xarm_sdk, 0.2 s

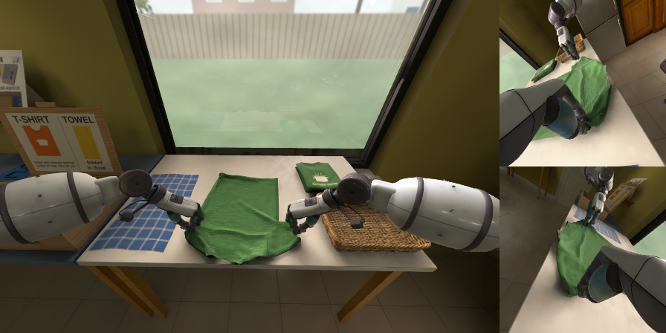R 602 -176 39, 1 4 -100, 26 96 4, 0, tips 18 52 153, 26 63 155, 6 60 155. L 613 221 37, 0 -3 -100, -16 99 -3, 0, tips 16 -46 154, 27 -64 155, 6 -66 155. Base. Head 0 35. Camera 232 0 582, 82 0 -57, 0 -100 0
right.set_servo_cartesian([601.8, -175.8, 38.7, 177.8, -0.1, 164.8])
right.set_gripper_position(0)
right.move_thumb(18.3, 52.2, 153.3)
right.move_index(26.4, 62.8, 154.7)
right.move_middle(6.3, 60.3, 154.6)
left.set_servo_cartesian([613.3, 220.9, 37.0, -178.2, -0.1, -170.6])
left.set_gripper_position(0)
left.move_thumb(16.0, -46.4, 154.0)
left.move_index(27.1, -63.8, 155.1)
left.move_middle(5.7, -66.1, 154.6)
base.move(0.0, 0.0, 0.0)
head.move(0.0, 34.9)

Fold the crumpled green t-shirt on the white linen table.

right.set_servo_cartesian([600.0, -181.6, 45.7, 177.1, 0.1, 164.8])
right.move_thumb(24.3, 79.3, 142.3)
right.move_index(28.9, 42.7, 146.5)
right.move_middle(6.9, 51.9, 150.0)
left.set_servo_cartesian([613.2, 221.7, 44.0, -177.6, -0.4, -170.6])
left.move_thumb(24.2, -78.0, 141.8)
left.move_index(28.6, -44.1, 147.0)
left.move_middle(6.5, -56.8, 150.0)
base.move(0.0, -0.1, 0.0)
